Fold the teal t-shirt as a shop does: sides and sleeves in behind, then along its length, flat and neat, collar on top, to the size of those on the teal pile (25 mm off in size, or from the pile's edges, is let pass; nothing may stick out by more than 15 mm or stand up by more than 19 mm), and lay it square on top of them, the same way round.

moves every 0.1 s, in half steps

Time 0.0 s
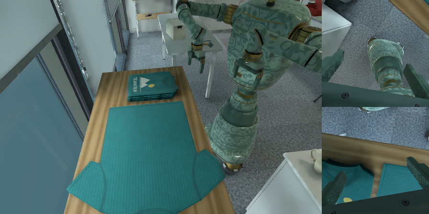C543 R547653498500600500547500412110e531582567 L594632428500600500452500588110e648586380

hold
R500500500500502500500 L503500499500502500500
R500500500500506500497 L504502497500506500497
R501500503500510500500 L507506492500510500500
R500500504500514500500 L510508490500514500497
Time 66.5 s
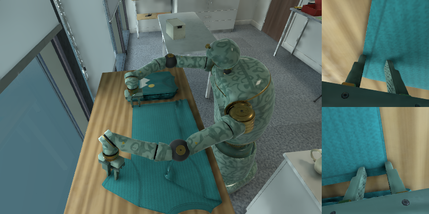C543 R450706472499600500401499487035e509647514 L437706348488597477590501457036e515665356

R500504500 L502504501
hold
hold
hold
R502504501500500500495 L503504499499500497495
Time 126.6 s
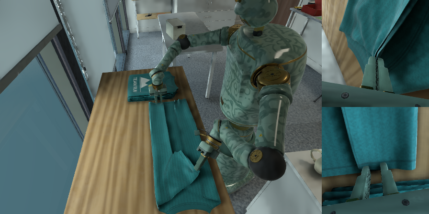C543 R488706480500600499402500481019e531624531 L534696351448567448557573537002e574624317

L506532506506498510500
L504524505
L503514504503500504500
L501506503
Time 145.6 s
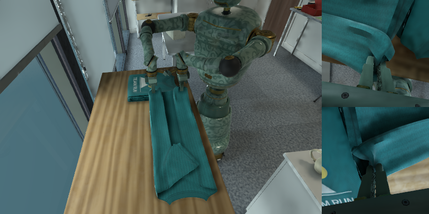C543 R480678475500600499512500401004e476604544 L526678481500600499488501599009e574610429

R499452518 L499452518
R499452518 L497452517
R497452517 L497452517
R497452517 L498452520
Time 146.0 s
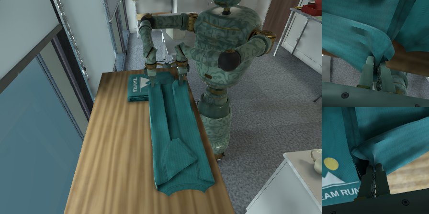C543 R480668479500600500512500401004e474598549 L525668484500600499488501599009e573604431

R498452520 L499452518
R499452518 L499450518
R499452518 L498452520502500501500
R499452518 L498452520
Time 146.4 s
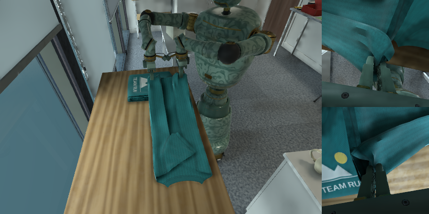C543 R480658483500600499512499401004e474592553 L525658488500600500488500599009e571596433

R498452520 L497452517
R498452520 L497452517
R499454518 L499454518
R498456515502502501500 L500456516
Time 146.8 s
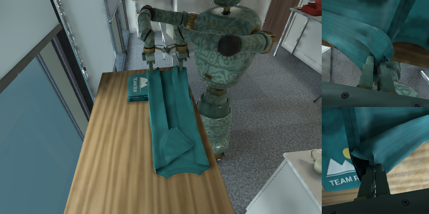C543 R479648486500600499512499401004e474587558 L524648492500600500489500599009e571589436

R498462512 L499462513
R499468511 L499470511
R500478509 L500478509
R502484505 L499484506
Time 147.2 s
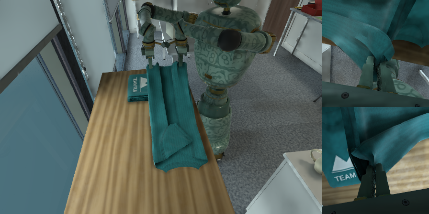C543 R479642488500600500512500401004e475583560 L524643494500600500488500599009e571584438

hold
hold
hold
L502498501
L502498501e499506497
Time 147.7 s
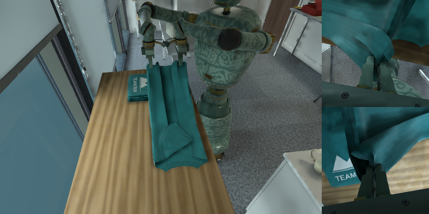C543 R479642488500600500512500401004e475583560 L524642494500600500488500599009e571583439

hold
hold
R499500502
hold
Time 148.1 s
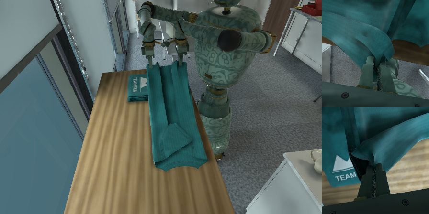C543 R479642489500600500512500401004e475582560 L524642494500600500488500599009e571584438

hold
R502498501
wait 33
B502502500
B504506500
B507510500
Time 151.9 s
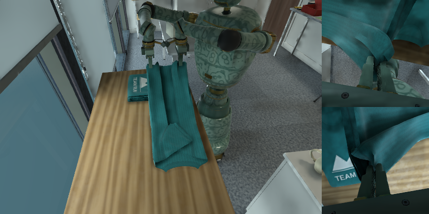C543 R479642488500600500512500401004e475582559 L524642493500600500488500599009e571584437

B510514500
B513517500
B515521500
B517524500
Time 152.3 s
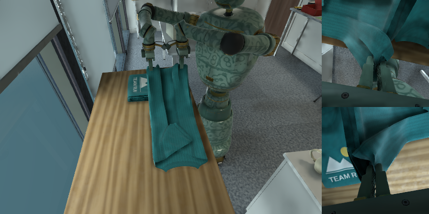C543 R480642479500600500512500401004e476582551 L525642484500600500488500599009e572584429

B519527500
B521529500
B523531500
B524533501
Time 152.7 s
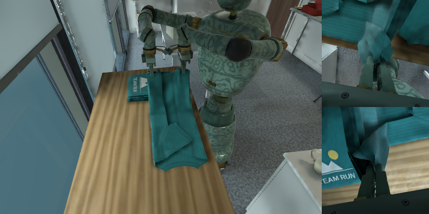C543 R482642464500600500512500401004e478582536 L527642470500600500488500599009e573584414

B525535501
B525536500
B526536500
B526536500
